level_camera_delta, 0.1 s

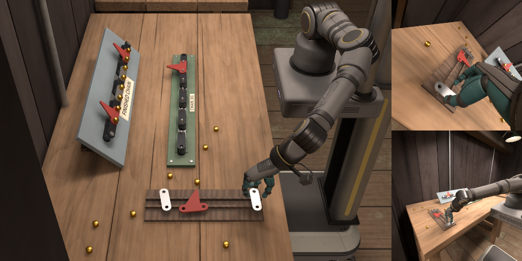R 155 938 796, 0 100 0, -100 0 0, 18, tips 13 18 105, 13 61 106, 6 37 62. Base. Camera 984, 0 67 74, 100 0 0

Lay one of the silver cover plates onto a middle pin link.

R500516500499499500499t500500500i500500500m500500499
